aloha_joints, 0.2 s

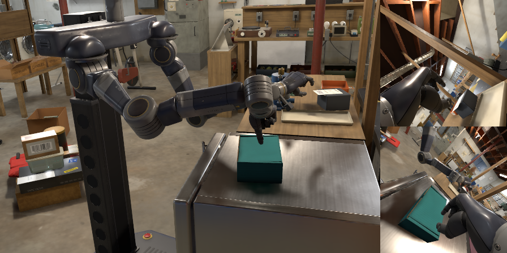R joints 16 79 -55 39 105 -96 -91, 591 -63 1001, 5 25 -97, -37 90 21, 12, tips 15 28 124, 15 65 126, 6 44 74, -10 40 66, -22 39 60. L joints 27 29 -26 81 -74 -58 55, 600 474 1009, 28 84 -47, -49 -30 -82, 18, tips 15 -23 124, 15 -70 126, 7 -43 74, -10 -40 66, -21 -39 59. Torso joints 561. Base. Camera 940 -1057 1438, -48 80 -36, 87 49 -5
[0.476, 0.509, -0.455, 1.422, -1.291, -1.017, 0.953, 0.19, 0.015, -0.023, 0.124, 0.015, -0.070, 0.126, 0.007, -0.043, 0.074, -0.010, -0.040, 0.066, -0.021, -0.039, 0.059, 0.282, 1.373, -0.968, 0.682, 1.840, -1.670, -1.582, 0.12, 0.015, 0.028, 0.124, 0.015, 0.065, 0.126, 0.006, 0.044, 0.074, -0.010, 0.040, 0.066, -0.022, 0.039, 0.060, 0.561, 0.000, 0.000, 0.000]

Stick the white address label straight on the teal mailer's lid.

[0.475, 0.509, -0.455, 1.422, -1.291, -1.017, 0.954, 0.19, 0.015, -0.024, 0.124, 0.015, -0.070, 0.125, 0.007, -0.043, 0.074, -0.010, -0.040, 0.066, -0.022, -0.039, 0.060, 0.281, 1.373, -0.968, 0.680, 1.840, -1.670, -1.583, 0.13, 0.015, 0.027, 0.125, 0.015, 0.066, 0.126, 0.006, 0.044, 0.074, -0.010, 0.040, 0.066, -0.021, 0.039, 0.060, 0.561, 0.000, 0.000, 0.000]
